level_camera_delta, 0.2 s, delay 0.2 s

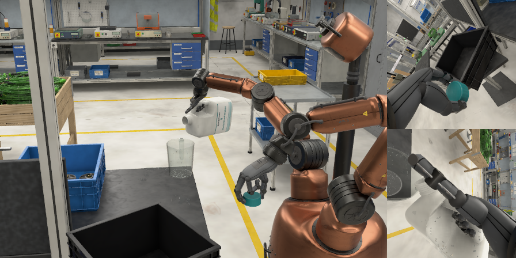R 38 621 1983, 40 91 8, -59 19 78, 15, tips 103 3 28, 17 33 59, 4 30 58, -13 28 57. L 152 541 1015, 1 100 0, 96 -1 29, 40, tips 13 -12 104, 20 -64 105, 5 -65 105, -8 -36 47. Camera 897, 0 33 94, 100 0 0

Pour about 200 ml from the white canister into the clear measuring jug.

R500490498506500496503t500500500i500502502m500503498r499500489 L501500498500500500485t503467490i498518496m499517495r500500500
